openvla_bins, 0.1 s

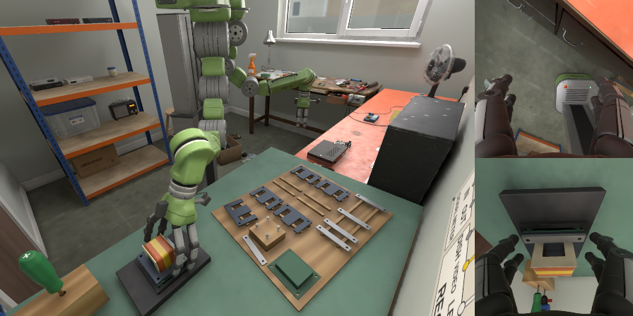R -166 219 526, -28 93 22, 72 36 -60, 112, tips 18 -64 147, 18 65 147, -18 62 147, -18 -62 147. L 380 -223 1325, 3 84 54, -21 53 -82, 126, tips 18 74 147, 18 -74 147, -18 -74 147, -18 74 147. Base. Camera 1378, -3 -84 -54

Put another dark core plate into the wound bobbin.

128 128 128 128 128 128 223 128 128 128 128 127 128 128 128 128 128 128 128 128 128 128 128 128 128 255 128 128 128 128 128 128 128 128 128 128 128 128 128 128 128
